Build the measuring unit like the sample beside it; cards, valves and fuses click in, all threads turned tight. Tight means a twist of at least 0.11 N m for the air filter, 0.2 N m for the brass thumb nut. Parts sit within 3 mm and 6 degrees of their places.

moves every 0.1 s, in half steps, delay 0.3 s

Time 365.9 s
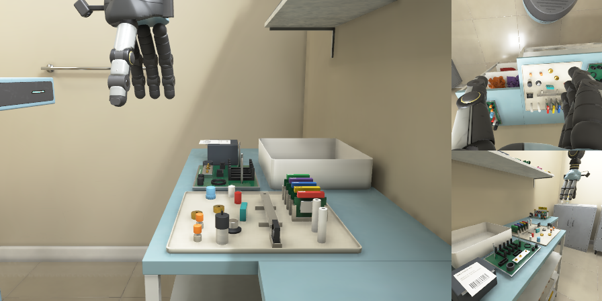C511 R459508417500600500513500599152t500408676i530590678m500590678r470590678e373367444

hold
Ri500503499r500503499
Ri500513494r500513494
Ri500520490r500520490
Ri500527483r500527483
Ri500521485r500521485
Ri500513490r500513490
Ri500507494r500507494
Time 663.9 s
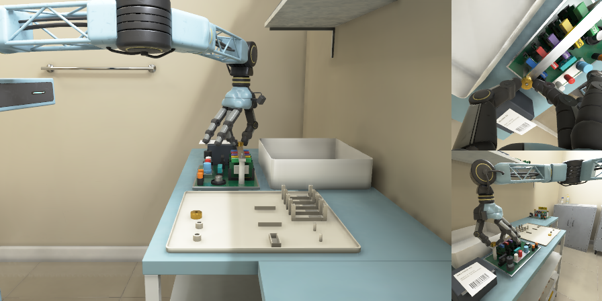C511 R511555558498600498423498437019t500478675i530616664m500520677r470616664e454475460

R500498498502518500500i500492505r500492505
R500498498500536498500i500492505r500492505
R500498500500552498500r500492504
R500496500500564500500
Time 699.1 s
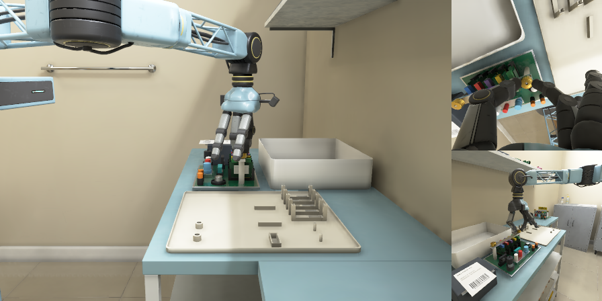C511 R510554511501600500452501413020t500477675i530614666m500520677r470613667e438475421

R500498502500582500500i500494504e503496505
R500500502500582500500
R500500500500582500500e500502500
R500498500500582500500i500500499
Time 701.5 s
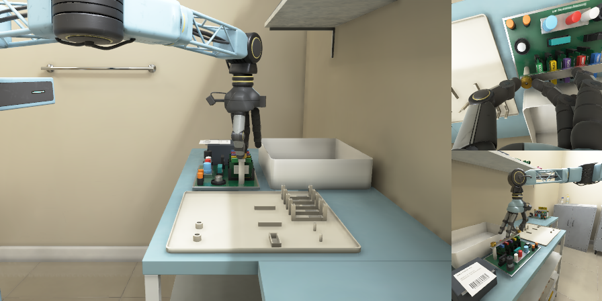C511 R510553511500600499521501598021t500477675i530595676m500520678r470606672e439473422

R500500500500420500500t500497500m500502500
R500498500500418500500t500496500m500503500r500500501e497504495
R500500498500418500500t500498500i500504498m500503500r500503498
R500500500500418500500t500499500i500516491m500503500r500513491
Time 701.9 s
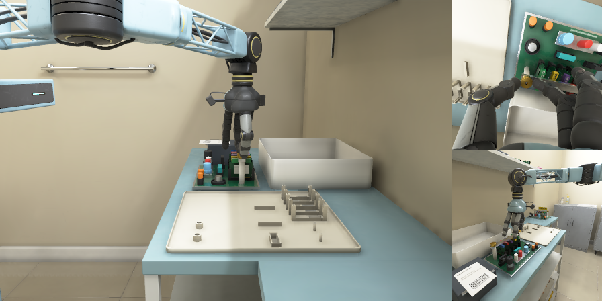C511 R510553511500600499476501597023t500476675i530595676m500522678r470604673e439473422

R500500500500418500500t500499500i500517490r500517488e500504500
R500500500500418500500i500516490
R500500500500418500500i500514490r500507494
R500498500500418500500i500511491r500505496e500506498
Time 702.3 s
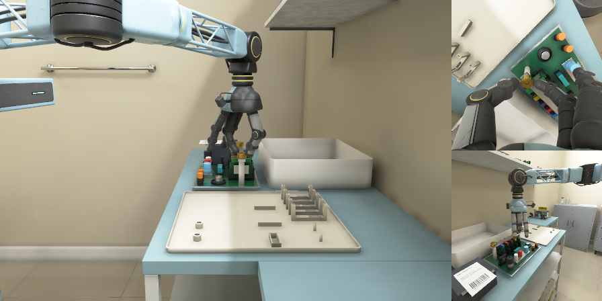C511 R510553511501600499420501560030t500473675i530605671m500526678r470607671e438474422

R500500500500418500500i500507494r500505496
R500502500500418500500i500504496
R500502500500418500500r500505495e497504497
R500498500500418500500r500504496
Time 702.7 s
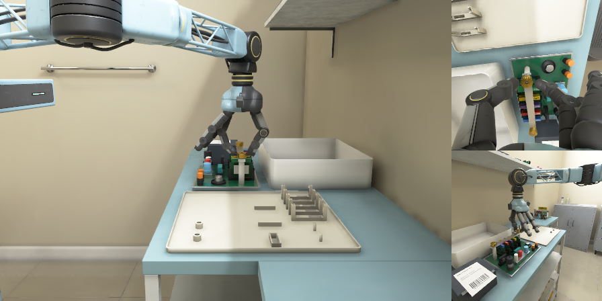C511 R510553511501600500400501502031t500472675i530621660m500526678r470617664e438474421

R500498498500418500500r500504496
R500496500500418500500i500501500r500503497e500500500
R498500500500418500500
R500502500500418500500e500506500
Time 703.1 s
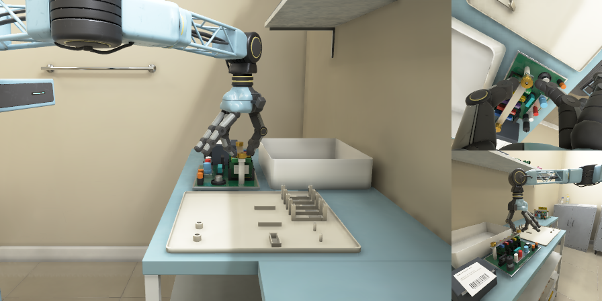C511 R510553511500600500417500443031t500472675i530624657m500526678r470620661e438474421

R500500500500418500500r500503497
R500500500502418500500r500503497
R500498500502420500500r500503497e500506498
R500500498500426500500r500503497
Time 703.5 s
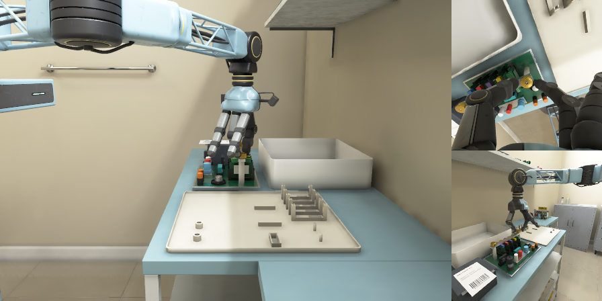C511 R510553511500600500459500409031t500472675i530625656m500526678r470619662e438475421

R500500500500442498500
R500502500500470500500r500505496
Rr500506495
R500500500r500506495
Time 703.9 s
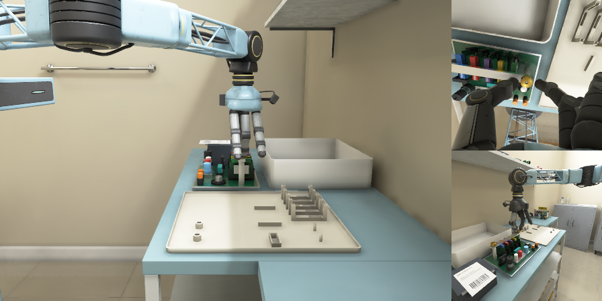C511 R510553511500600500522500402031t500472675i530625657m500526678r470616665e438475421

Rr500505496
R498500500500502498500t500502500m500498500r500506494
R498502500500504498500t500504500m500495500
R500502500500506500500r500503497
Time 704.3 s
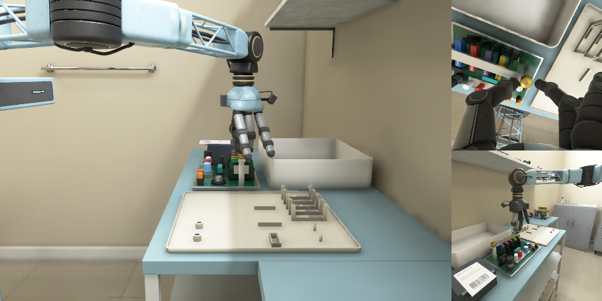C511 R510553511500600501530501405031t500472675i530625657m500526678r470619662e438475421

R500502500t500504500m500495500
Rt500504500m500495500
Rt500499500m500499499
R500500500500510500500t500503499i500498502m500492497r500497503
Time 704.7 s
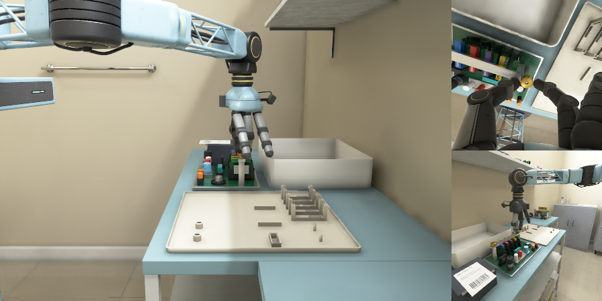C511 R510553511500600500527500404025t500475675i530625657m500523678r470624657e438475421

R500500500500534500500t500508497i500494505m500486494r500493506e500504500
R500500500500556500500t500511497i500490508m500483494r500493506
R500500500500572500500r500492506
R500500500500580500500t500510497i500492506r500492506e500498500
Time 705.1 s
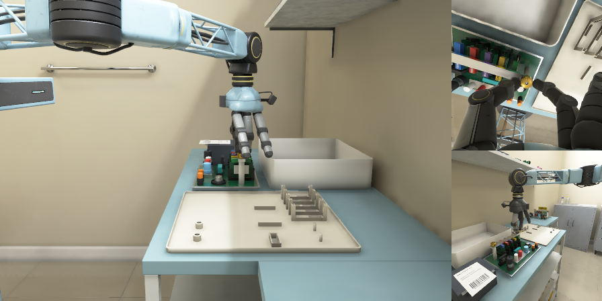C511 R510553511500600500521500402022t500476675i530624658m500521678r470623658e438476421

R500500500500582500500i500492505r500492506
R500500500500582500500i500492505m500484494r500492505e500500500
R500500500500582500500i500492505r500492505
R500500500500582500500i500492505r500492505e500502500
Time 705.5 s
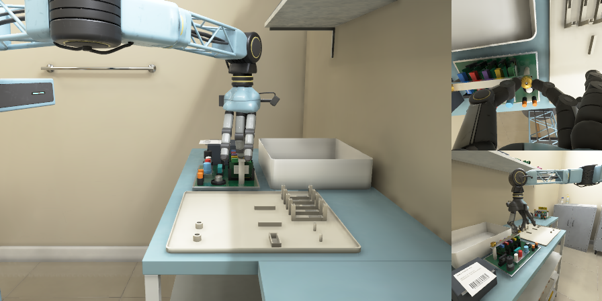C511 R510553511501600500467501406020t500477675i530613666m500520677r470614666e438475421

R500500502500582500500i500492505r500492505
R500500502500582500500i500494503r500493504
R500500500500582500500e503502503
R500500500500582502500
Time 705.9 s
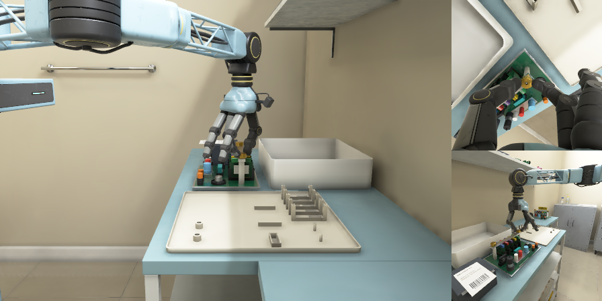C511 R510553511501600500423501436020t500477675i530604672m500520677r470605671e438475421

R500500500500582502500i500497501r500498501
R500500500500582500500
R500500500500584500500e500502500
R500500500500584500500
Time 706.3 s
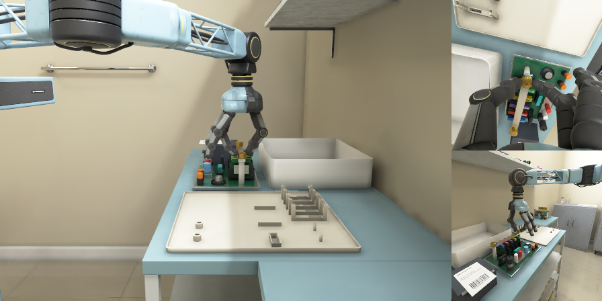C511 R510553511501600500400501500019t500477675i530598675m500520677r470598675e438475421

R500500500500582500500
R500500500500582500500e500500500
R500500500500582500500
R500500500500582500500
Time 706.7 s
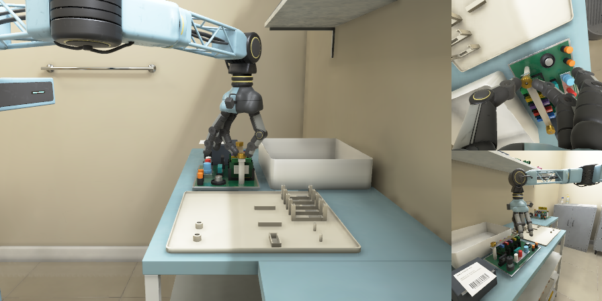C511 R510553511501600499419501559019t500477675i530595676m500520677r470597676e438474421

R500500500500582500500e500502500
R500502500500582500500
R500502500500578502500
R500500500500572500500
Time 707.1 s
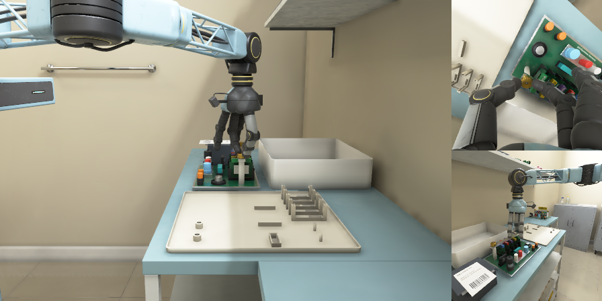C511 R510553511501600499461501592019t500477675i530595676m500520677r470597676e439473422

R500500500500550500500
R500500500502522500500
hold
hold
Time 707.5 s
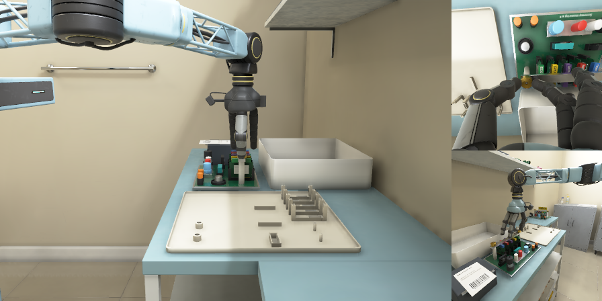C511 R510553511500600499523501597019t500478675i530595676m500520677r470597676e439472422

R500502500500498500500t500507497i500499500m500489496
R500500500500492500500t500502499i500499500m500497499e500506500
R500498500500470500500t500499500i500501500m500501500e500506500
R500498500500448500500i500501500
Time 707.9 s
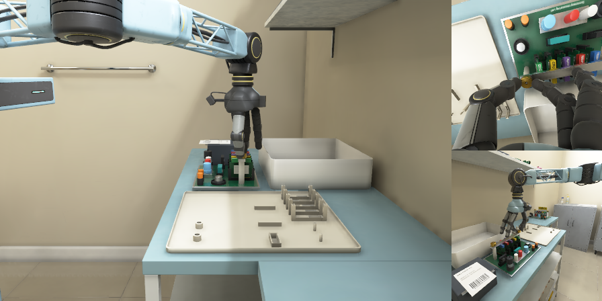C511 R510553511500600500527500596019t500477675i530595676m500520677r470597676e439473422

R500496500500432500500t500499500
R500498500500424500500t500499500m500501500e500502500
R500500500500420500500t500496500m500503500
R500500500500418500500t500497500m500503500e500510498
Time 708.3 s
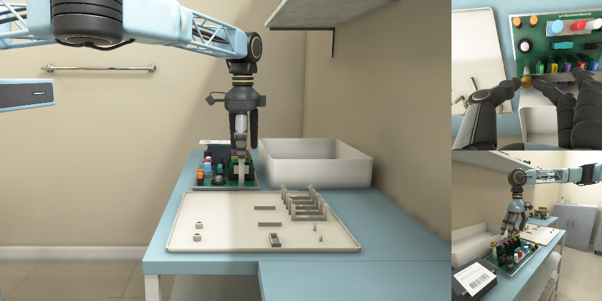C511 R510553511500600499500501600022t500476675i530596676m500522678r470597676e439473422

R500498500500418500500i500507497r500506497
R500500500500418500500t500498500i500517491m500502500r500516491
R500502500500418500500i500521487r500516490e500504500
R500498500500418500500i500518487r500512492
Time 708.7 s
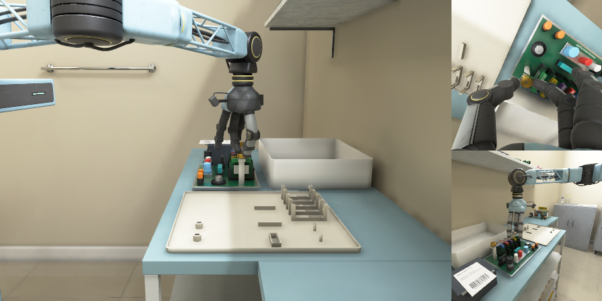C511 R510553511500600500443500582028t500473675i530596676m500524678r470597676e438474422

R500500498500418498500r500506495
R500498500500418498500i500507494r500507495e500500500
R498500500500418500500i500505496
R500500500500418500500r500505496e500504500
